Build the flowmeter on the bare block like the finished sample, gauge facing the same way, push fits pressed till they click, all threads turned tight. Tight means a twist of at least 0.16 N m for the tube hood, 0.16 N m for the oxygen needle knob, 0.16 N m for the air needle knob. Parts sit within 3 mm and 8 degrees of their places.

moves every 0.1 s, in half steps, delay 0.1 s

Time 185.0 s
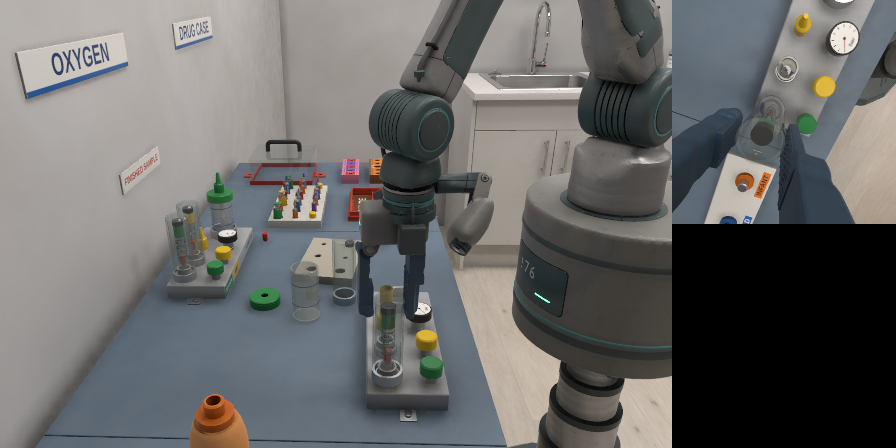C523 R521603409500600501600500493042e571466443

R488498483499622503500
R484498488499622503500
R481498491499622503500
R479498496500620504500
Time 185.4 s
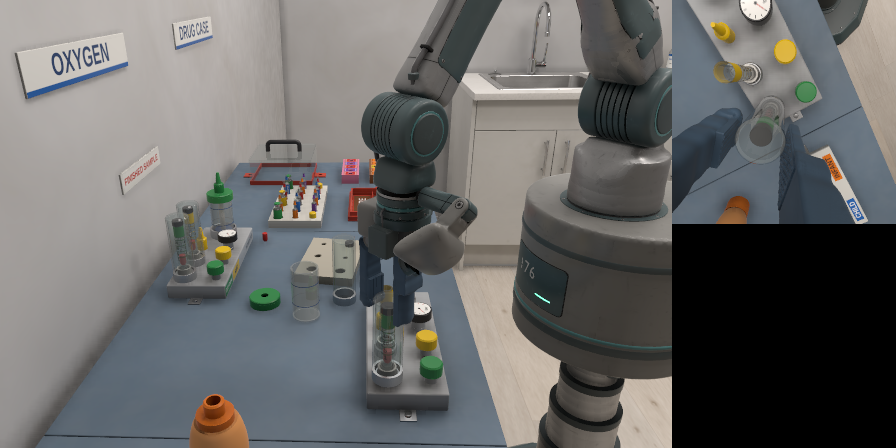C523 R518603405501600501557500418042e570467441

R478498501502620504500
R478498505501622502500
R481498511501622502500
R482498514503620501500
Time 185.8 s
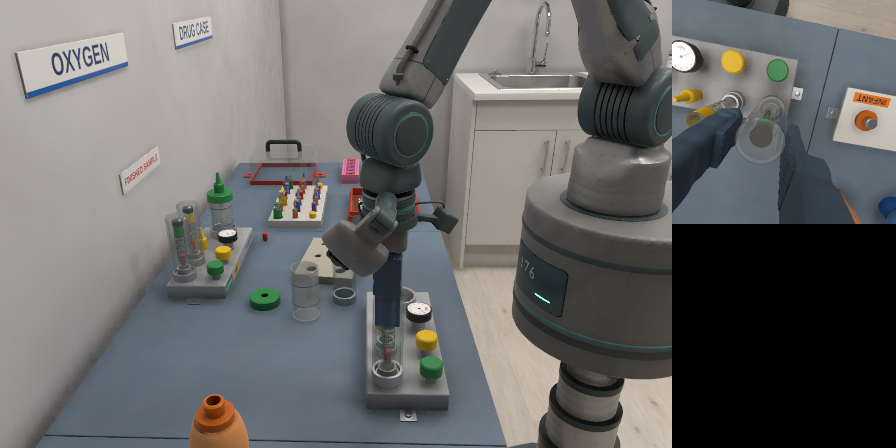C523 R514603404501600500473500404042e567469441

R486498517503620501500
R490498522503622501500
R494498522503622501500
R500498524502622499500
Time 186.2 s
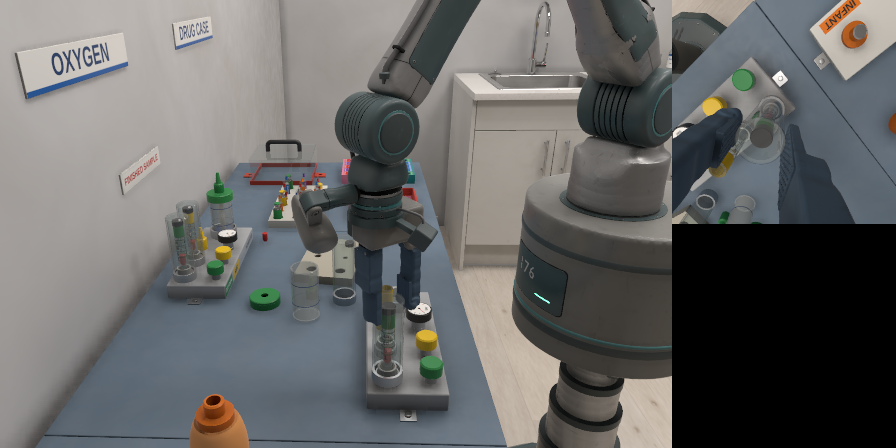C523 R510603407500600499409500459042e566469442

R503498523502620499500
R507498521502614499500
R510498518502600499500
R507498512502562499500
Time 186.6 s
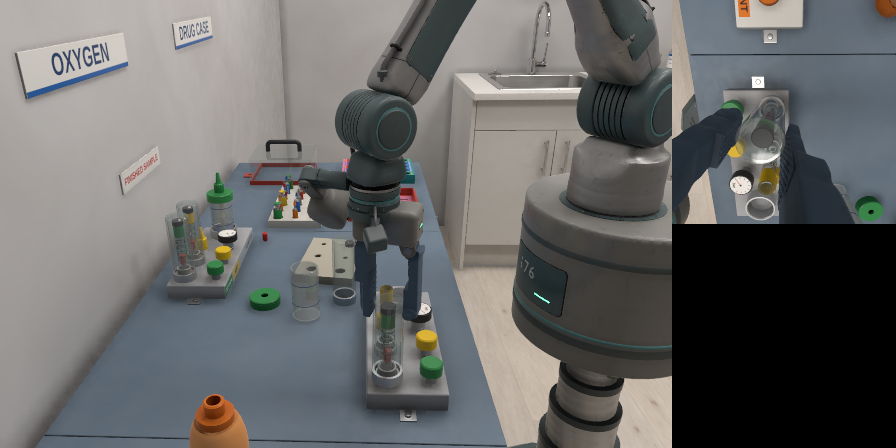C523 R510603411500600499410500543042e566468445

R504498505502524499500
hold
hold
R501498502500500500510
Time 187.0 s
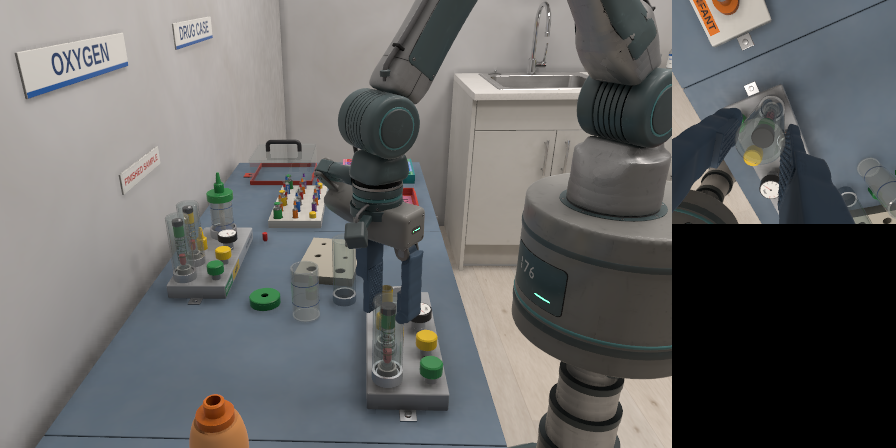C523 R511603412500600500425500566042e566468445

hold
hold
hold
R503498501500492500500
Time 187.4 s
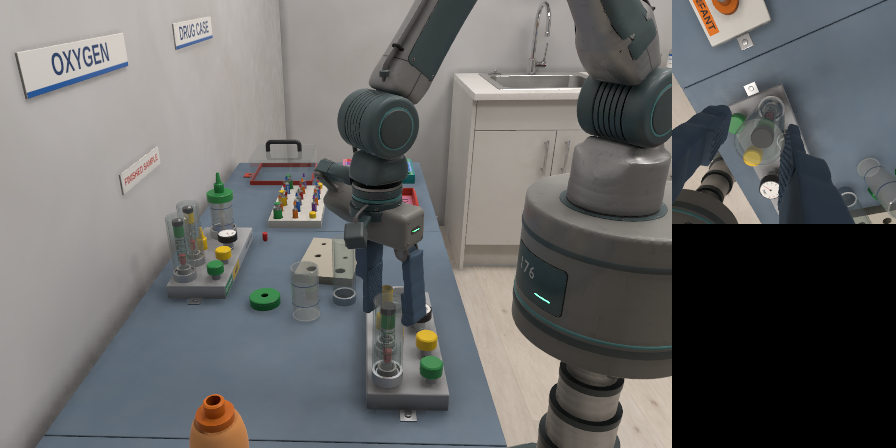C523 R511603412500600500425500566052e566468445

R496498495500456500500
R489498490500414500500
R490498482500390500500
R495498478500382500500
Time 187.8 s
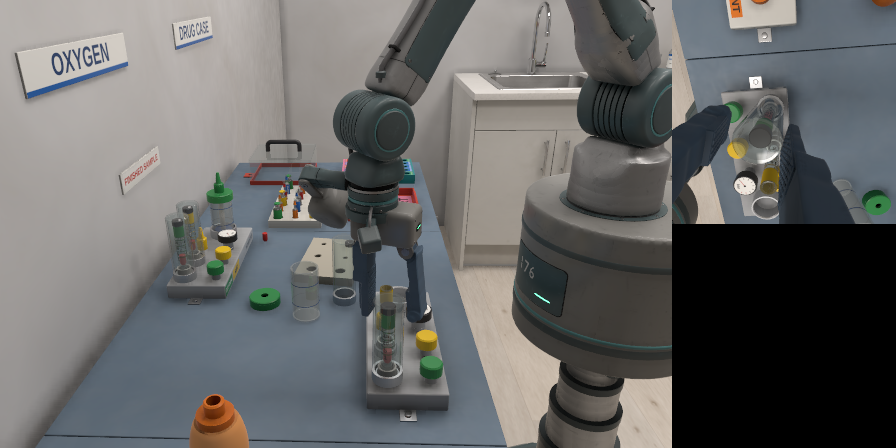C523 R510603411500600500405500530052e565469444

R503496477500380500500
R508496479499378498500
R514496481497378499500
R517498484497380499500
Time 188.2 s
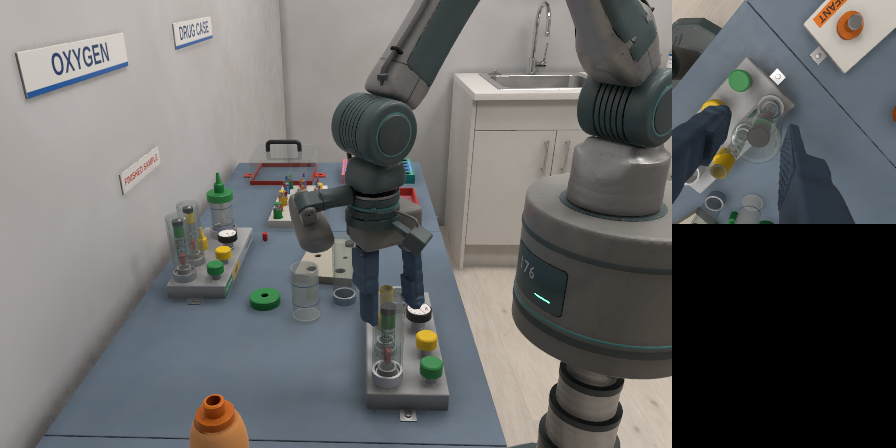C523 R510603406501600501416501446052e565470441

R523498488498380501500
R525498491498380501500
R525496498500380500500
R525496502499380498500
